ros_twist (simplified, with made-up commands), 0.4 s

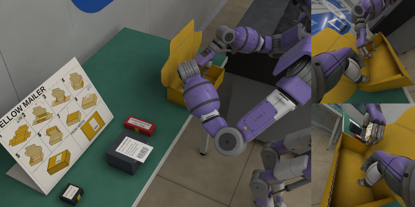R 497 -24 845, 12 14 -98, 47 86 18, 32, tips 15 23 124, 21 70 126, 4 71 125, -13 71 122. L 506 106 906, 28 -12 -95, -22 96 -18, 30, tips 15 -24 125, 21 -69 125, 4 -70 125, -12 -70 121. Base. Camera 89 1122 1821, 35 -63 -69, -88 -48 -1

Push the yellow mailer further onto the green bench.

right_twist: {linear: {x: 0.015, y: -0.012, z: 0.003}, angular: {x: 0.32, y: -0.18, z: -0.31}}
right_gripper: {position: 0.033}
right_thumb: {thumb_x: 0.000, thumb_y: 0.000, thumb_z: 0.000}
right_index: {index_x: 0.000, index_y: 0.000, index_z: 0.000}
right_middle: {middle_x: 0.000, middle_y: 0.000, middle_z: 0.000}
right_ring: {ring_x: 0.000, ring_y: 0.000, ring_z: 0.000}
left_twist: {linear: {x: 0.000, y: -0.052, z: -0.031}, angular: {x: -0.42, y: 0.33, z: 0.40}}
left_gripper: {position: 0.031}
left_thumb: {thumb_x: 0.000, thumb_y: 0.000, thumb_z: 0.000}
left_index: {index_x: 0.000, index_y: 0.000, index_z: 0.000}
left_middle: {middle_x: 0.000, middle_y: 0.000, middle_z: 0.000}
left_ring: {ring_x: 0.000, ring_y: 0.000, ring_z: 0.000}
cmd_vel: {linear: {x: 0.000, y: 0.000}, angular: {z: 0.000}}
